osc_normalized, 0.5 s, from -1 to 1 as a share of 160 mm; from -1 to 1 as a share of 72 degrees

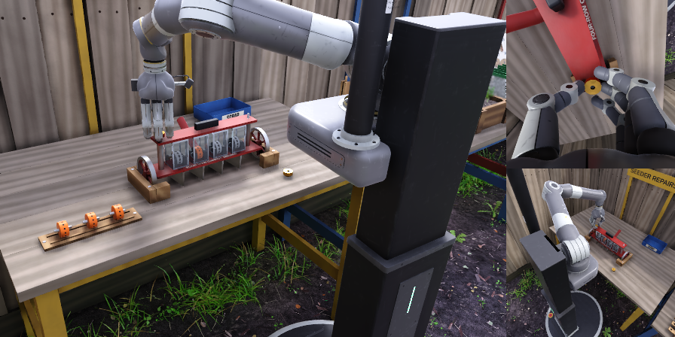R 529 338 181, 0 0 -100, -94 33 0, 26, tips 0 -22 175, 30 14 175, 0 27 178, -30 13 175. Base. Camera -634 756 719, 74 -48 -47, -52 -85 4

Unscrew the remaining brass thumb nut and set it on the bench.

[0.000, 0.005, -0.004, 0.001, 0.002, 0.695, 0.85, 0.000, -0.074, 0.038, 0.000, 0.034, 0.012, 0.000, 0.022, 0.011, 0.000, 0.024, 0.010, 0.000, 0.000, 0.000]
